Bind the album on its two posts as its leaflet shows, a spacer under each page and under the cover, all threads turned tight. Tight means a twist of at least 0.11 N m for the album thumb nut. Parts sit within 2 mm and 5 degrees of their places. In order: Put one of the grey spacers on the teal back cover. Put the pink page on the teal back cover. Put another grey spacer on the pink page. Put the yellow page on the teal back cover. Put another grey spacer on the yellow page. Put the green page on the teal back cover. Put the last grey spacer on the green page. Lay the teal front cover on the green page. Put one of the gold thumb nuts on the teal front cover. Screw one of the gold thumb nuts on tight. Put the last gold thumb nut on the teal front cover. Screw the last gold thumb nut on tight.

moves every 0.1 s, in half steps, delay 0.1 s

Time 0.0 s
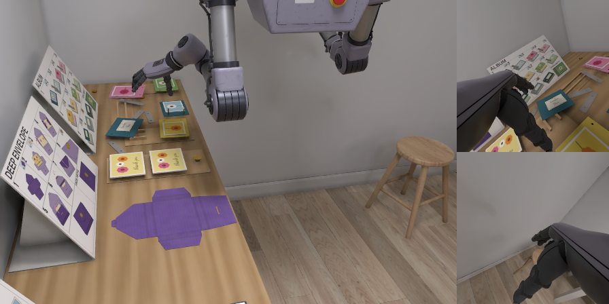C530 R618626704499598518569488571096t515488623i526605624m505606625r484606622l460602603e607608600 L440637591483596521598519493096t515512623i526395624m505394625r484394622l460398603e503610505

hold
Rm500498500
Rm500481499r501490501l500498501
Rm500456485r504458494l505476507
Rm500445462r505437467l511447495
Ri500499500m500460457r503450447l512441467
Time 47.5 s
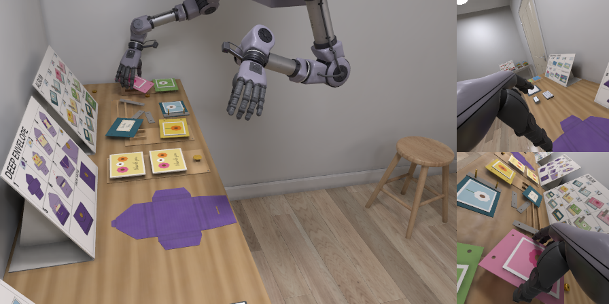C530 R403669695488599507475504403096t517490623i526606623m505604624r484602622l459608599e486584733 L506611497467587464488534593096t515512623i526395624m505394625r484394622l460398603e585610574

R560476457491536536500
R560482457488536531500i500497501
R563488458486538525500
R568492457483542517500m500498500
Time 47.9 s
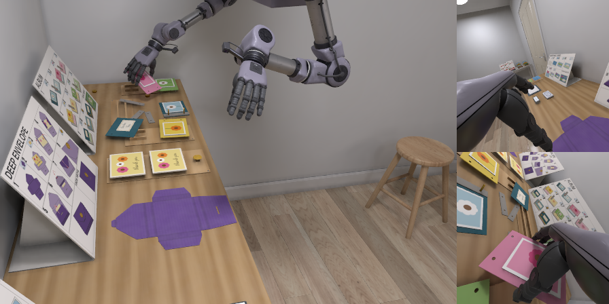C530 R414664687468594507452490413096t517489622i526606623m505603624r484602622l459608599e509585735 L506611497467587464488534593096t515512623i526395624m505394625r484394622l460398603e585610574

R573498454477546506500
R570504453477546495500
R566510455476546483500
R562516459477544475500
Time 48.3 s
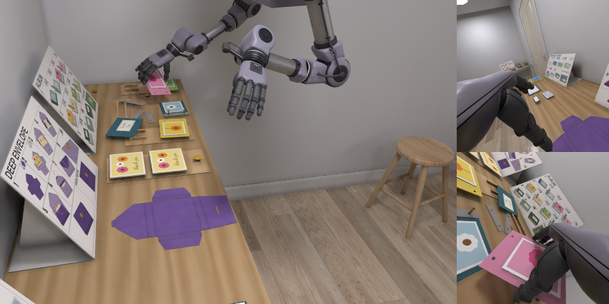C530 R429664677468595503427478435096t517489622i526607623m505603624r484602622l459608599e530593722 L506611497467587464488534593096t515512623i526395624m505394625r484394622l460398603e585610574

R558524461478542469500
R552538463481538467500
R546546468486534466500
R531546478491524477500
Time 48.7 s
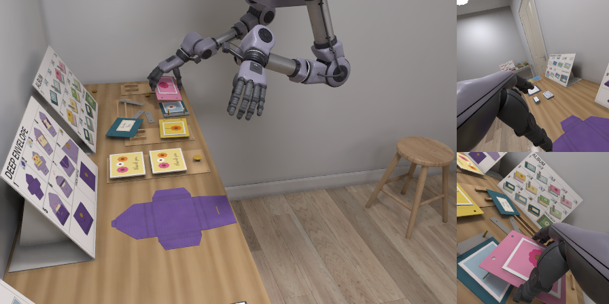C530 R441670669490599495408489462096t517489622i526607623m505603624r484602622l459608599e540598707 L506611497467587464488534593096t515512623i526395624m505394625r484394622l460398603e585610574

R515536490496510488500
R503520498
R500506500
R501500502500500500500
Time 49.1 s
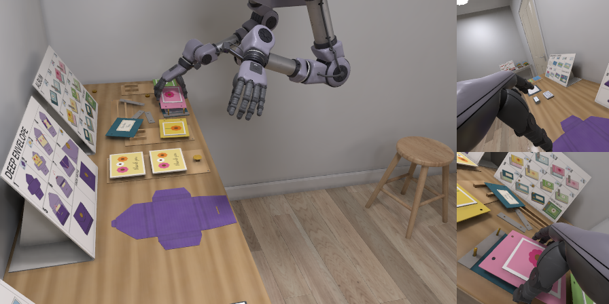C530 R445676667498600493405496470096t517489622i526607623m505603624r484602622l459608599e540600703 L506611497467587464488534593096t515512623i526395624m505394625r484394622l460398603e585610574

hold
hold
hold
hold
R498500501487498495500
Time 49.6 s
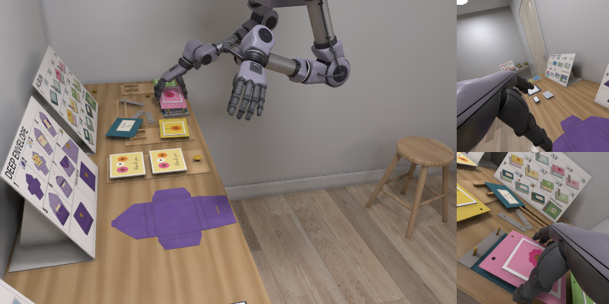C530 R445676667498600493405496470096t517489622i526607623m505603624r484602622l459608599e540600703 L506611497467587464488534593096t515512623i526395624m505394625r484394622l460398603e585610574

R498502504474496487500
R499500508467496484500
R500500503468496486500
R506502484477498489500
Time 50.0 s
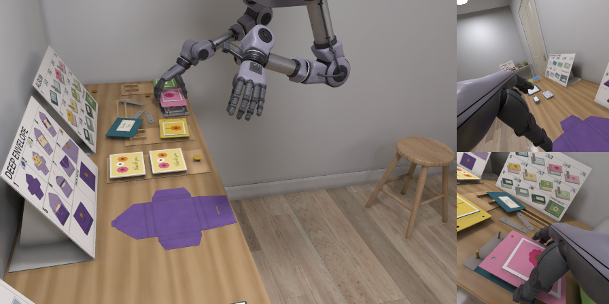C530 R445676667507596473405498468096t517489622i526607623m505603624r484602622l459608599e533597715 L506611497467587464488534593096t515512623i526395624m505394625r484394622l460398603e585610574

R509502467
R512504458
R510506466
R504506482
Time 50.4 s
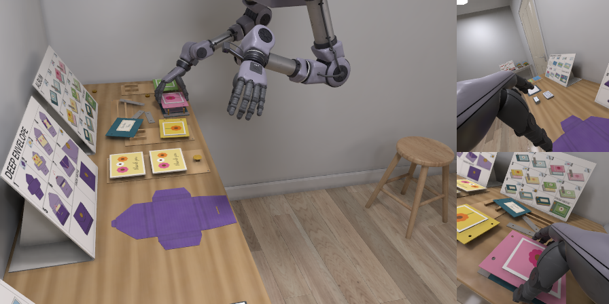C530 R447677660510595469405499468096t517489622i526607623m505603624r484602622l459608599e535599709 L506611496467587464488534593096t515512623i526395624m505394625r484394622l460398603e585610574

R501506494
R498506501
R498504501
R500502500
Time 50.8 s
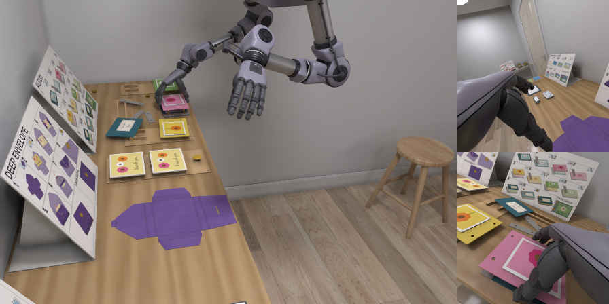C530 R447678659510595469405499468096t517489622i526607623m505603624r484602622l459608599e535600708 L506611497467587464488534593096t515512623i526395624m505394625r484394622l460398603e585610574

R502502499
R503502500
R501502502
hold
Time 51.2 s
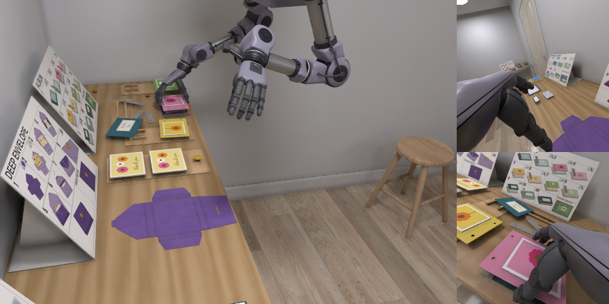C530 R447679659510595469405499468096t517489622i526607623m505603624r484602622l459608599e535600708 L506611497467587464488534593096t515512623i526395624m505394625r484394622l460398603e585610574

R497500500
R499500498
R502502499
R503502500
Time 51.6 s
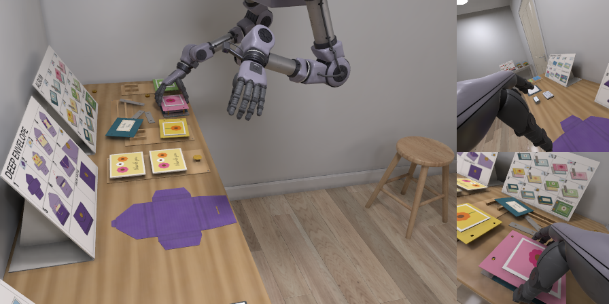C530 R447679659510595469405499468096t517489622i526607623m505603624r484602622l459608599e535600708 L506611497467587464488534593096t515512623i526395624m505394625r484394622l460398603e585610574

R500502503
R498504501
hold
hold
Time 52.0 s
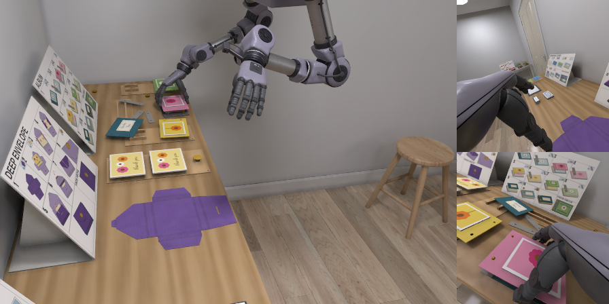C530 R447680659510595469405499468096t517489622i526607623m505603624r484602622l459608599e535601708 L506611497467587464488534593096t515512623i526395624m505394625r484394622l460398603e585610574

R500502500
hold
R500500500
hold
hold
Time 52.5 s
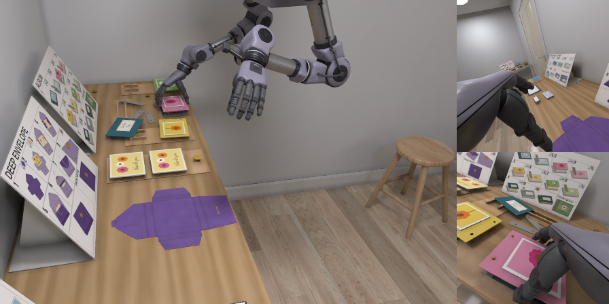C530 R447680659510595469405499468096t517489622i526607623m505603624r484602622l459608599e535601708 L506611497467587464488534593096t515512623i526395624m505394625r484394622l460398603e585610574

R500506500
R500510500
R500510500
R500508500
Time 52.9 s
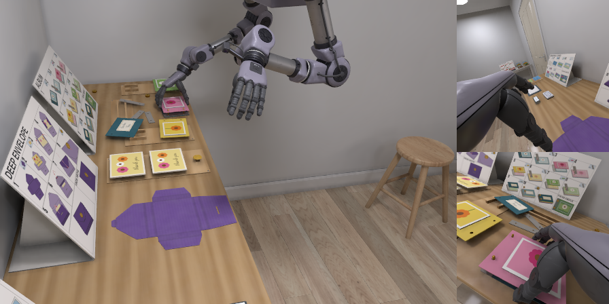C530 R447681659510595469405499468096t517489622i526607623m505603624r484602622l459608599e534601707 L506611497467587464488534593096t515512623i526395624m505394625r484394622l460398603e585610574

hold
Rr500499500
hold
hold
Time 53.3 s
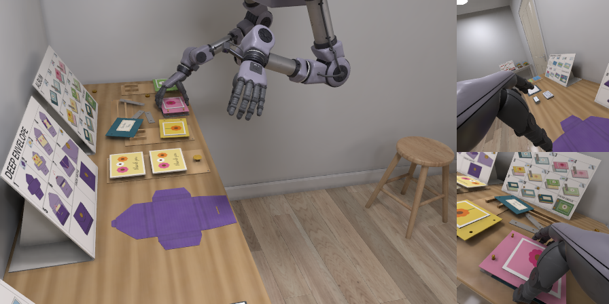C530 R447681659509595469405498468096t517489622i526607623m505603624r484602622l459608599e535601707 L506611497467587464488534593096t515512623i526395624m505394625r484394622l460398603e585610574

R502504499508500501500
R500506497517500503500
R502506496523500505500t500506501
R502506496523500505500
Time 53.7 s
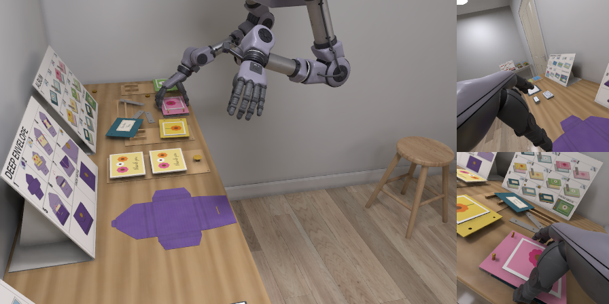C530 R447682659506598479405499467096t517490622i526607623m505603624r484602622l459608599e537603701 L506611497467587464488534593096t515512623i526395624m505394625r484394622l460398603e585610574

R500504497521500505500
R500504497517500503500
R500502500511500502500
hold
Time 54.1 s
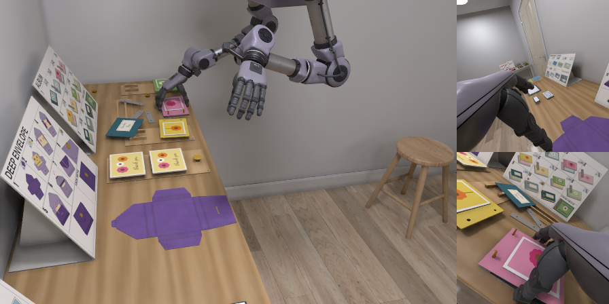C530 R447683659503599490405500467096t517490622i526607623m505603624r484603622l459608599e540604694 L506611497467587464488534593096t515512623i526395624m505394625r484394622l460398603e585610574

Rm500499500
R500502500
Rt500504501i500497501r500499500
Rt500501500i500499500m500499500
Rt500499500i500501500m500501500r500501500
Rl500501499
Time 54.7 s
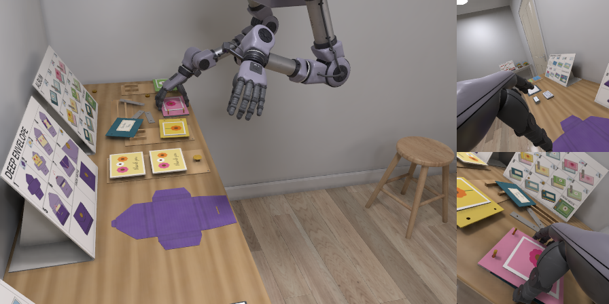C530 R447683659503600491405500467096t517489622i526607623m505603623r484603622l459608599e540604694 L506611497467587464488534593096t515512623i526395624m505394625r484394622l460398603e585610574

Rt500499499i500501499m500502500r500501500l500502499
Ri500501499r500501500
Rt500497498i500503498m500504500r500503500l499503498
Rt500497498i500503498m500506500r500504499
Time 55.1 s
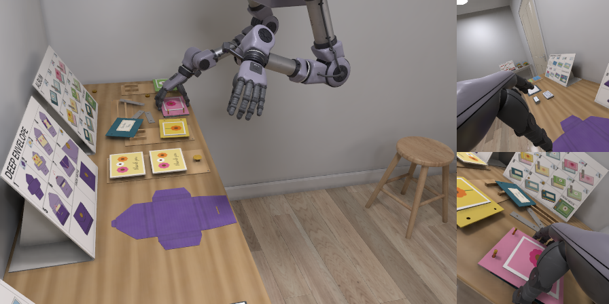C530 R447683659503600491405500467096t517487621i526609622m505604623r484604622l459610598e540604694 L506611497467587464488534593096t515512623i526395624m505394625r484394622l460398603e585610574

Rt500498499i500501499m500506500l500501499
Rt500501500i500499500l500499501
R500500500t500502501i500498501
R500494500l500498502
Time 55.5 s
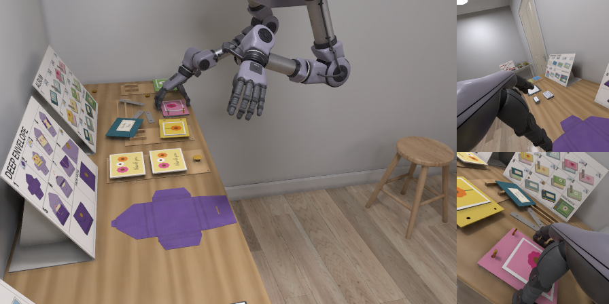C530 R447683659503600491405500467096t517486620i526610621m505610623r484608621l458611597e540604694 L506611497467587464488534593096t515512623i526395624m505394625r484394622l460398603e585610574

R500482500
R500458500t499498500i500501500r500502499
R500438500t499496499i500502499m500502498r499505497
R500432500t499496499i500502500m500503498
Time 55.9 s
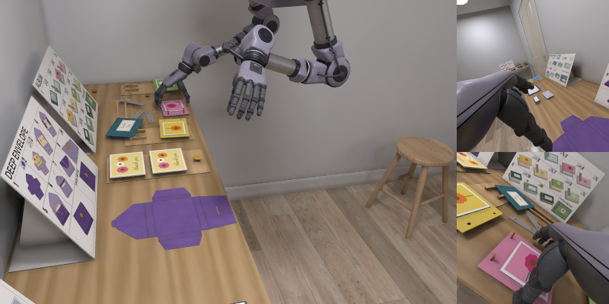C530 R447675659503600491405500467096t516485620i526610621m505611623r484610620l459609598e542603696 L506611497467587464488534593096t515512623i526395624m505394625r484394622l460398603e585610574

R500440500t499496499i500502499
R500464500
hold
hold
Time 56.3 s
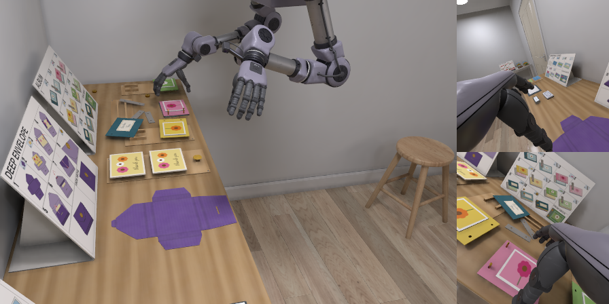C530 R447667659503600491405500467096t515481619i527612620m505613621r483613618l459609598e543601698 L506611497467587464488534593096t515512623i526395624m505394625r484394622l460398603e585610574

hold
Ri500500501m500499500
Rt500501501i500498502m500485501r501492502l500498501
Rt500504502i500495503m500454491r504460499l504479508
Rt500506503i499493503m500437465r505433475l511446501
Rt500506503m500453457r504443454l513434472
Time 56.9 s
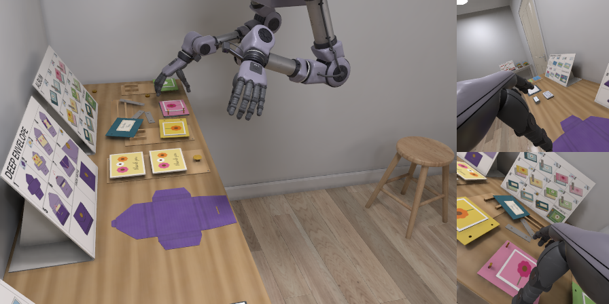C530 R447667659503600491405500467096t515483621i526609623m505578617r486584619l462594605e543601698 L506611497467587464488534593096t515512623i526395624m505394625r484394622l460398603e585610574

Ri500497502m500479467r502471453l509455454
Rm500495488l502485463
Rm500498494r500499491l500499487
Rr500500497l500501496
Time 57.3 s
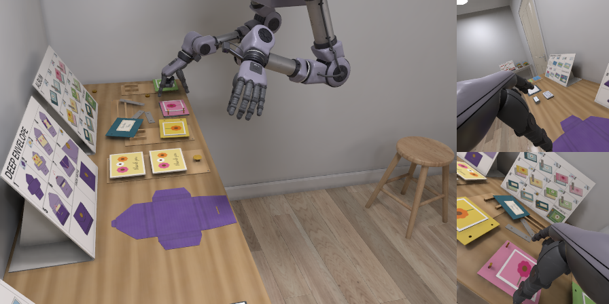C530 R447667659503600491405500467072t515488623i526605624m505544578r489540568l473537562e543601698 L506611497467587464488534593096t515512623i526395624m505394625r484394622l460398603e585610574

R496494501499496506500t499503501i499493501
R485484503499490513500t500506501i499490501
R470478506503482522500t500509501i499489500
R454480508507472534500t500510501i499490498
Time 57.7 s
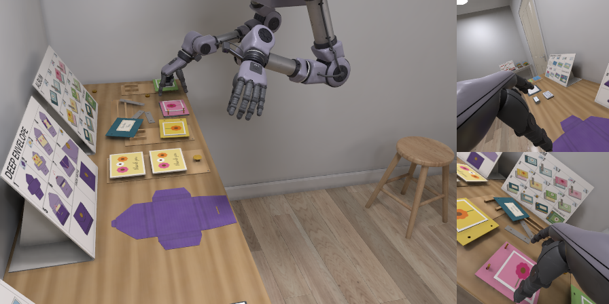C530 R445665660498600491407495463062t515493624i525596626m505543575r489540567l473538560e542600701 L506611497467587464488534593096t515512623i526395624m505394625r484394622l460398603e585610574

R441486507509464540500t499510498i499490493
R435490509513460540500t500511493i499490489
R428496509516456533500t500511489i499491487
R424500510517456524500t500510486i499491491
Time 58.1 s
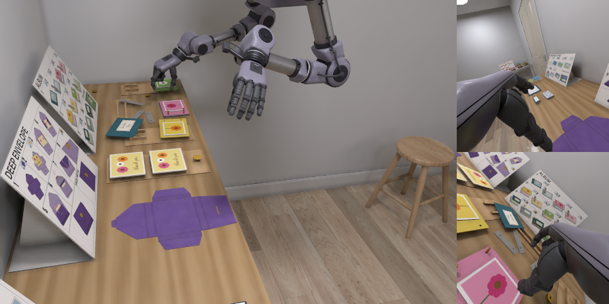C530 R432662661473596495424476440040t515507620i524581616m505543575r489540566l473538560e532600710 L506611497467587464488534593096t515512623i526395624m505394625r484394622l460398603e585610574

R418504512517454517500t500509490i499491495
R414508514517452507500t500510495i500497499
R414514514517452496500t500504499i499497500
R416520513516452488500t500504499
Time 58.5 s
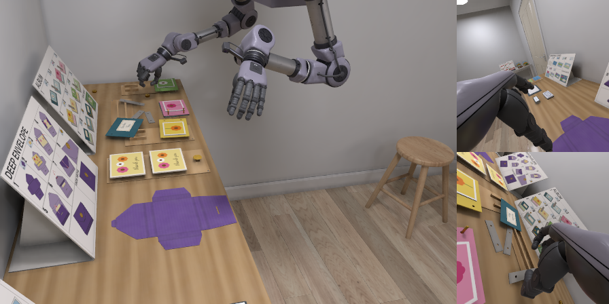C530 R415664664466594496451479416023t515520609i523573609m505543575r489540566l473538560e509600719 L506611497467587464488534593096t515512623i526395624m505394625r484394622l460398603e585610574

R418528512514454485500t500501499i500498499m500500499r500500499l500500499
R420540512510454483500t501506499i500494498m500500497r500500498l500500498
R439544507505464487500t500501500i500499500m500501500r500501500l500499500
R464540501501478492500t500502500i500498500m500500501r500501500l500499500
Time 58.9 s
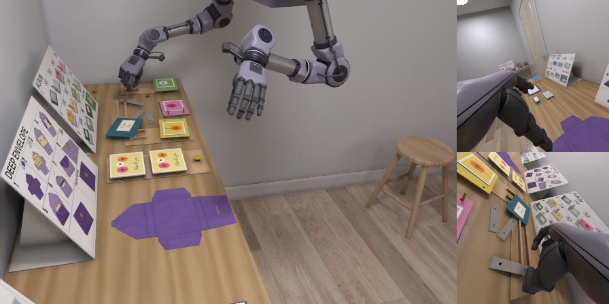C530 R398671667476597495479490403017t516524608i523568608m505544573r489540565l473538559e484602712 L506611497467587464488534593096t515512623i526395624m505394625r484394622l460398603e585610574

R490530500501490494500t500498501i500503501r500500501l500500501
R498516501
hold
hold
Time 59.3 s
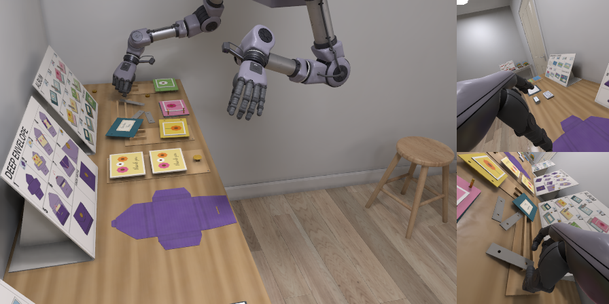C530 R396676666480598494486491401019t516523609i523570609m505544574r489540566l473538560e480603708 L506611497467587464488534593096t515512623i526395624m505394625r484394622l460398603e585610574

hold
hold
R503516500500502500500
R504532499502502499500
R503534498
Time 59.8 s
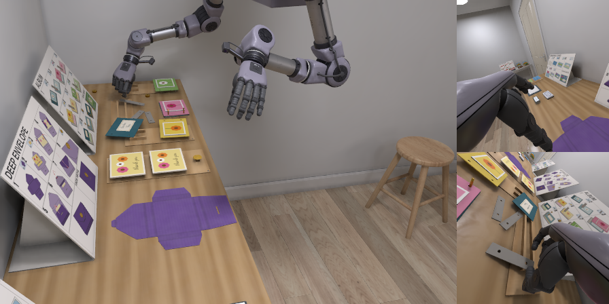C530 R396678667480598494485491402020t516522609i523571609m505544574r489540566l473538560e480604707 L506611497467587464488534593096t515512623i526395624m505394625r484394622l460398603e585610574

R500526497
R500520500
R501516502
hold
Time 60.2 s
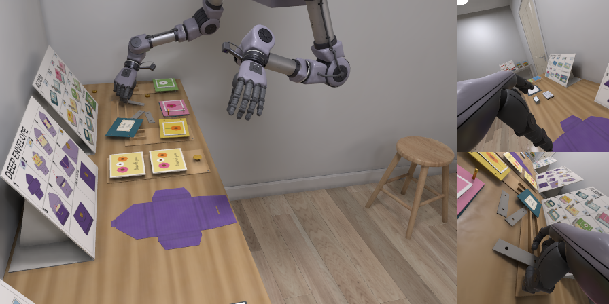C530 R396683666480598495485492402020t516522609i523570609m505544574r489540566l473538560e479605704 L506611497467587464488534593096t515512623i526395624m505394625r484394622l460398603e585610574

hold
Rt500502500i500500501
Rt500505500i500496501
hold
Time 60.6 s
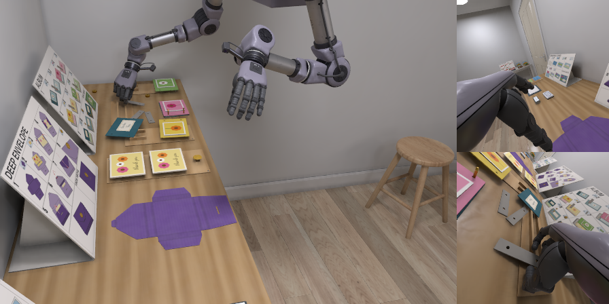C530 R396683666480598494485491402017t516524609i523570609m505544574r489540566l473538560e479605704 L506611497467587464488534593096t515512623i526395624m505394625r484394622l460398603e585610574

hold
Ri500496501
Rt500501500i500496501
Rt500502500i500496501
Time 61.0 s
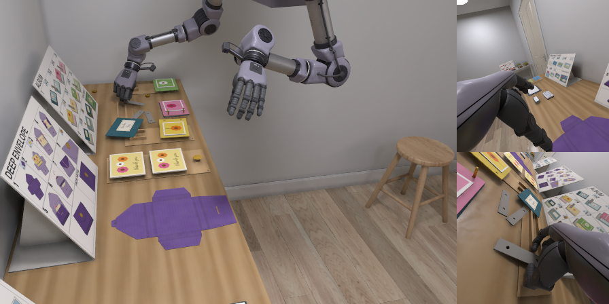C530 R396683666480598494485491402011t516528609i522564609m505544574r489540566l473538560e479605704 L506611497467587464488534593096t515512623i526395624m505394625r484394622l460398603e585610574

Rt500503500i500496501
Rt500501500i500501501
R500504503t500501499i500499500m500500499r500500499l500500499
R500502503t500503498i500497499m500500497r500500497l500500497
R500496503t500502498
R500488503t500503499i499496499m500500497r500500497l500500497
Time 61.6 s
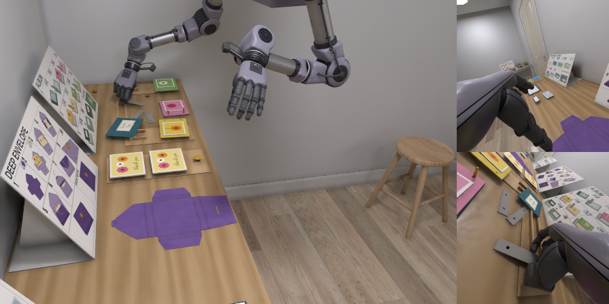C530 R396683666480598495485491402009t516529608i522563609m505544572r489540564l473538558e480605704 L506611497467587464488534593096t515512623i526395624m505394625r484394622l460398603e585610574

R500480500m500500497r500500497l500500498
R500474497m500500497r500500497l500500498
R505462497501500502500t501502499i500498499m500500497r500501497l500501498
R516450491502498506500
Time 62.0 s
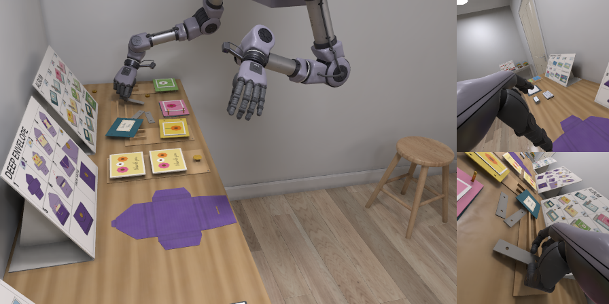C530 R396679666480598495485492402009t515529608i522562609m505544569r489540561l473538555e481604707 L506611497467587464488534593096t515512623i526395624m505394625r484394622l460398603e585610574

R540442474503494515500r500501500
R565442457503490522500
R586454442501486522500
R594468436498484518500t500503499i500497499l500500501
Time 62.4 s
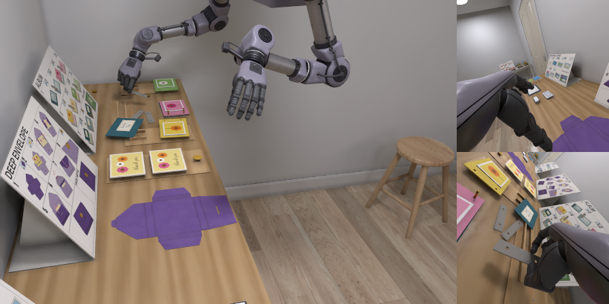C530 R405667660469595496491493401009t516529608i522562609m505544567r488541560l473539554e496603714 L506611497467587464488534593096t515512623i526395624m505394625r484394622l460398603e585610574

R596484435499484508500
R591496435499484496500t500504499m500500499r500500499l500500499
R586508434502482479500i500496498
R579520439506484464500m500501499r500500498l500501499
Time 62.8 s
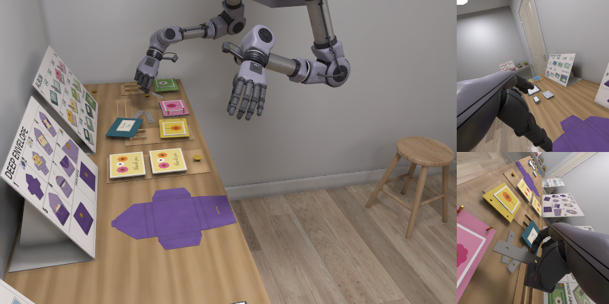C530 R425664647467594492502492400009t515529608i522562609m505544567r488542559l473539554e510608706 L506611497467587464488534593096t515512623i526395624m505394625r484394622l460398603e585610574

R568536444512486458500i500495498m500501499l500501499
R557548450515488455500t501505499r500501499
R539550465513492466500m500500499
R517540483506496481500
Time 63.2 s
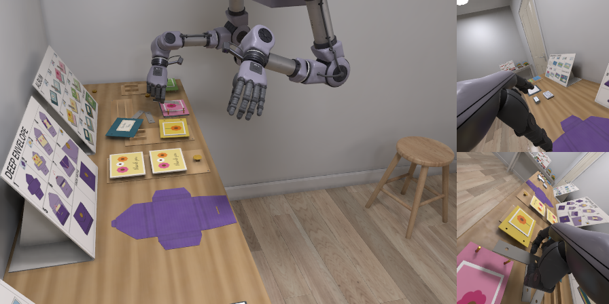C530 R439672636495600498510499401009t515529609i522562609m505545566r488542558l472540553e510614687 L506611496467587464488534593096t515512623i526395624m505394625r484394622l460398603e585610574

R508524497t501504498i500496498
Rt501503499i500497499m500500501r500499501
Rl500499501
Rm500499502r500499502l500499502
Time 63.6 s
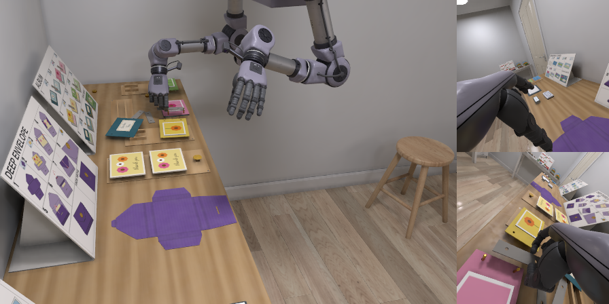C530 R441676635500600500511500401009t516529609i522562609m505544565r488542558l472540553e510615685 L506611497467587464488534593096t515512623i526395624m505394625r484394622l460398603e585610574

hold
hold
hold
R510504515502498496500
R521508529503498493500
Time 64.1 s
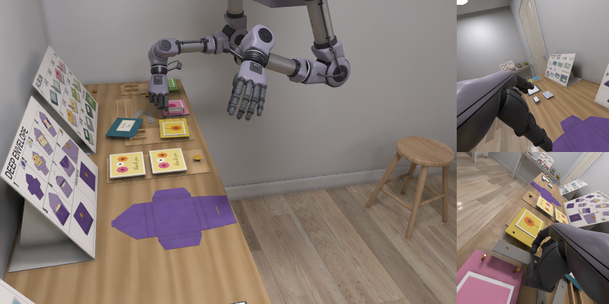C530 R442676636501600500512500401009t516529609i522562610m505543567r488541560l473539554e510614686 L506611496467587464488534593096t515512623i526395624m505394625r484394622l460398603e585610574

R524510534503498490500
R520510528501500492500
R510508515
R505508507
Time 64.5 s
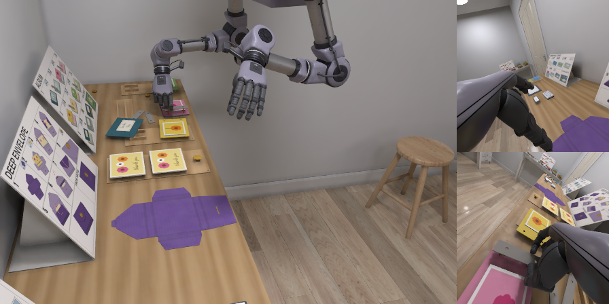C530 R446678642506600501512501401009t516529609i522562610m505543567r488541560l473539554e510613691 L506611497467587464488534593096t515512623i526395624m505394625r484394622l460398603e585610574

hold
R499504498
R500504500
R502504499
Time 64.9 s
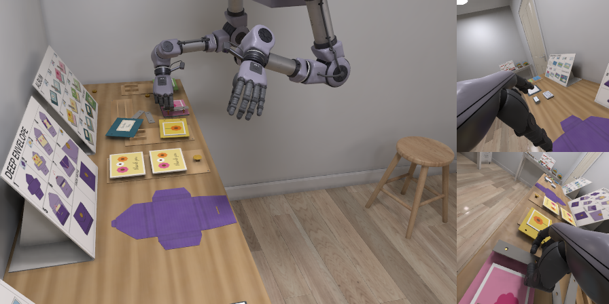C530 R446679642506600501512501401009t516529609i522562610m505543567r488541560l473539554e510613691 L506611497467587464488534593096t515512623i526395624m505394625r484394622l460398603e585610574

R502504499
R500504500
R498504501
R498504501
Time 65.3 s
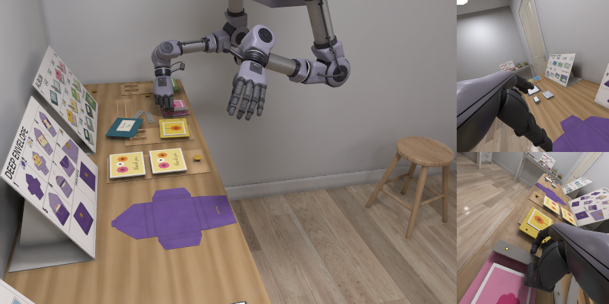C530 R446680642506600501512501401009t516529609i522561610m505543567r488541560l473539554e510613691 L506611497467587464488534593096t515512623i526395624m505394625r484394622l460398603e585610574

hold
hold
hold
R502506499
R502514499
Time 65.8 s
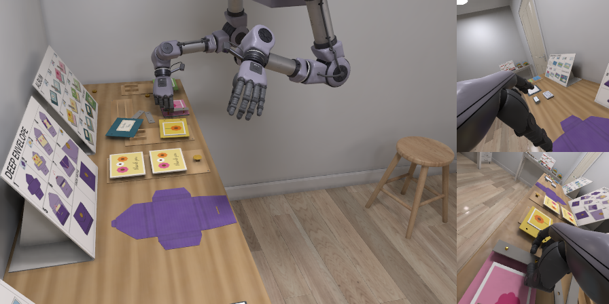C530 R446681642506600501512501401009t516529609i522561610m505543567r488541560l473539554e510613690 L506611497467587464488534593096t515512623i526395624m505394625r484394622l460398603e585610574

R500516500
R498514501
R500510500
R500508500
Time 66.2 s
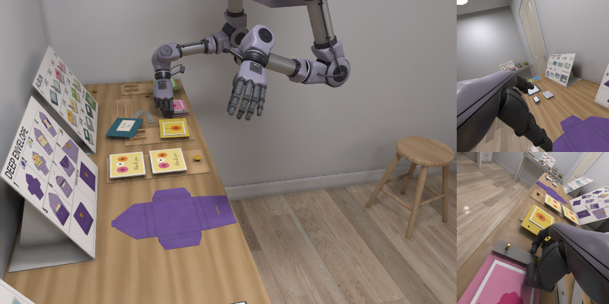C530 R446684642506600501512501401009t516529609i522562610m505543567r488541560l473539554e510614690 L506611497467587464488534593096t515512623i526395624m505394625r484394622l460398603e585610574

hold
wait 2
Rt500502499i500498499m500500501
Rt500501500i500499500
Rt500499500i500501500m500500499
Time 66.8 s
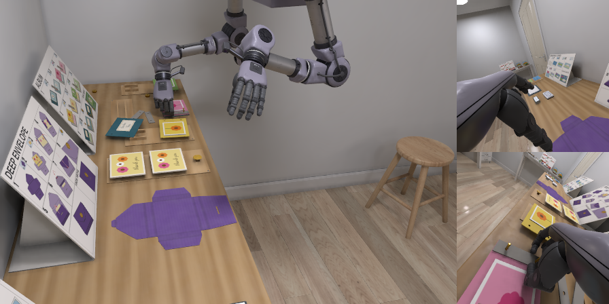C530 R446684642506600501512501401009t516529609i522562610m505543568r488541560l473539554e510614689 L506611497467587464488534593096t515512623i526395624m505394625r484394622l460398603e585610574

Rm500500499
Rt500498500i500502500
Rt500496500i500505500m500500503r500499503l500499502
Rt500495500i501506500m500500505r500499504l500499503
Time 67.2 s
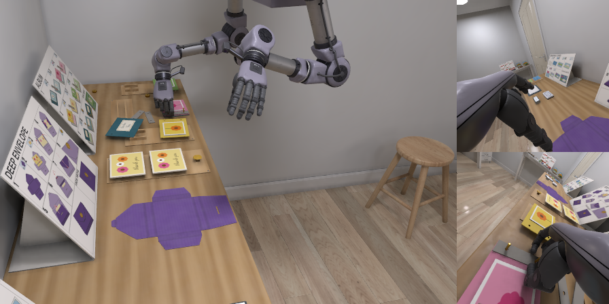C530 R446684642506600501512501401011t516527609i522563610m505543567r488541560l473539555e510614689 L506611497467587464488534593096t515512623i526395624m505394625r484394622l460398603e585610574

Rt500497500m500500506r500499504l500499504
Rr500500503
Ri500501500r500500502l500500502
R502500499m500501503
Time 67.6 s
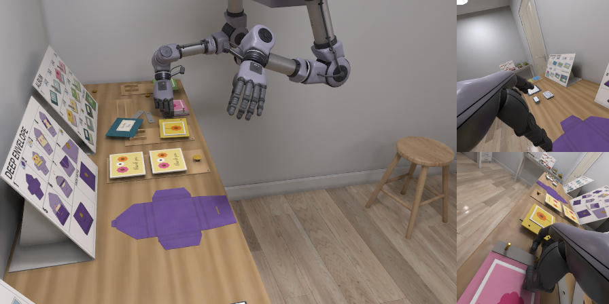C530 R446684642506600501512501401017t515524609i523569610m505543572r489540565l473537559e510614690 L506611497467587464488534593096t515512623i526395624m505394625r484394622l460398603e585610574

R502494499
R502484499
R500462500m500500501
R498444501
